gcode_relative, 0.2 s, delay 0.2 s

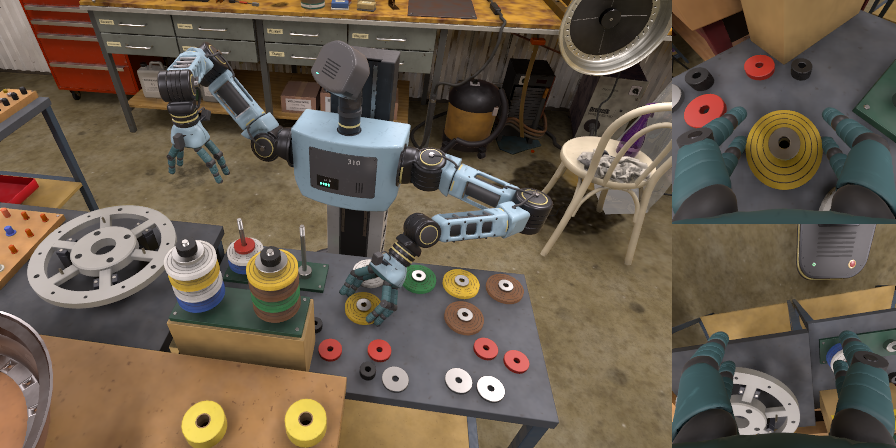R 329 -315 985, 0 0 -100, 0 100 0, 112, tips 19 -66 131, 19 66 131, -19 66 131, -19 -66 131. L 480 154 807, 62 -45 -64, -59 -81 0, 78, tips 19 48 131, 19 -47 132, -19 -51 131, -19 51 131. Base. Camera 1088 274 1610, -71 -21 -67, -29 96 1

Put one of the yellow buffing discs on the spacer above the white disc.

T2 G91 G1 X0.0 Y-0.8 Z12.4 A0.0 B0.0 C0.0 S76.0
T2 M100 (thumb) 0.0 33.5 6.1
T2 M100 (index) 0.0 -50.3 14.1
T2 M100 (middle) 0.0 -47.9 12.1
T2 M100 (ring) 0.0 49.1 12.3
